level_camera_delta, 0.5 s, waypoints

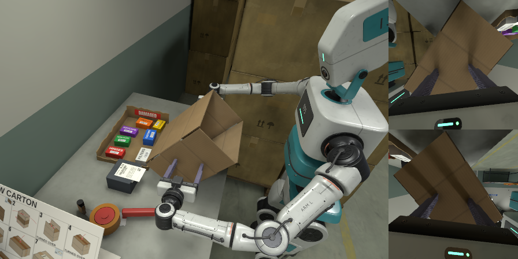R 122 702 954, -23 15 -96, 96 -11 -25, 95. L 48 699 649, 26 15 95, -96 11 24, 95. Base. Camera 911, 6 62 78, 99 -10 0

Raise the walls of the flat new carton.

R495513482478502444500 L500513494494495440499 B500500500
